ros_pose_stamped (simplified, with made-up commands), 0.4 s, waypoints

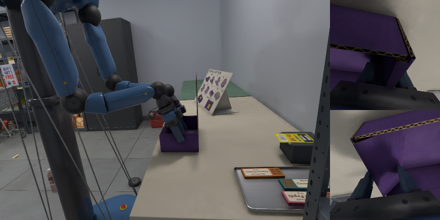R 491 -110 871, 37 -6 -93, 16 99 0, 59. L 525 119 821, 36 -2 -93, 15 99 4, 42. Base. Camera 460 -880 1222, -4 96 -28, 100 1 -9
right_pose: {position: {x: 0.4914, y: -0.1095, z: 0.8709}, orientation: {x: 0.079, y: 0.978, z: -0.016, w: 0.191}}
right_gripper: {position: 0.0591}
left_pose: {position: {x: 0.5251, y: 0.1192, z: 0.8215}, orientation: {x: 0.079, y: 0.980, z: 0.004, w: 0.181}}
left_gripper: {position: 0.0419}
base: {forward: 0.0000, left: 0.0000, turn_left: 0.000}

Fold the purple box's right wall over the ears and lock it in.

right_pose: {position: {x: 0.4926, y: -0.1241, z: 0.8383}, orientation: {x: 0.078, y: 0.979, z: -0.019, w: 0.186}}
right_gripper: {position: 0.0218}
left_pose: {position: {x: 0.5279, y: 0.1209, z: 0.8025}, orientation: {x: 0.079, y: 0.978, z: 0.003, w: 0.193}}
